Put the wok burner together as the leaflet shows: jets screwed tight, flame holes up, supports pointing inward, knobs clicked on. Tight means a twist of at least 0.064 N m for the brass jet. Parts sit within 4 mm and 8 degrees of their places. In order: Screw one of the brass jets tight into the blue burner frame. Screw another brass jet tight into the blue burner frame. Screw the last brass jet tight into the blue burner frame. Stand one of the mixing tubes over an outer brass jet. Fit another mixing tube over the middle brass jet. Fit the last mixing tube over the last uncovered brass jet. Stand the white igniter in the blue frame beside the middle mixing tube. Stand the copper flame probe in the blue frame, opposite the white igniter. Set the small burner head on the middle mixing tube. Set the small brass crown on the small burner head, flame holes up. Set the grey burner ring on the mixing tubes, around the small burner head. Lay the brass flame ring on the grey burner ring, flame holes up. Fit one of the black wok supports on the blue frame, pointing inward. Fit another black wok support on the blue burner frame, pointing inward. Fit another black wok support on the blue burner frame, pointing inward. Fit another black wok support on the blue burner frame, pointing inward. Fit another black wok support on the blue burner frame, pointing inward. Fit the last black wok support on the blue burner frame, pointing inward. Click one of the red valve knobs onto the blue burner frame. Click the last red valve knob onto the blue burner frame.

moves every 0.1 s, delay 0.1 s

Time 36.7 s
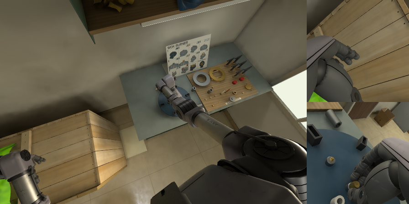C569 R545718345500600500569500428012t514531624i522559625m505558625r488543556l472540551e539631294 L352661225509581443555448435096t515512623i526395624m505394625r484394622l460398603e409629176

R500500500500499500500t501500500i500503500r500499505l500499505
R500500500500484500500i500502501r500499505l500499504
R500501500500464500500r500499505l500499504
R499502498500451500500r500499503l500499503
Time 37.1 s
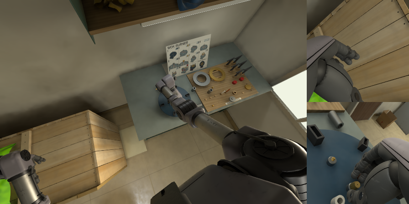C569 R545718346500600500575500434020t515529624i522564625m505565625r489541562l473539557e539632292 L352661225509582443555448435096t515512623i526395624m505394625r484394622l460398603e409630176

R500501500501447500500r500499502
R500500500501445500500
R500500500501446500500
R499500500501446500500
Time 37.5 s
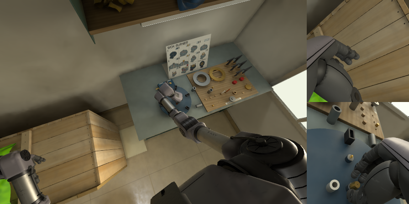C569 R545718346499600499600501502020t515529624i522565626m505565625r489540566l473538560e545644272 L352661225509581443555448435096t515512623i526395624m505394625r484394622l460398603e409629176

R499500500501446500500
R500500500501446500500
R500499500501446500500
R500499500501445501500
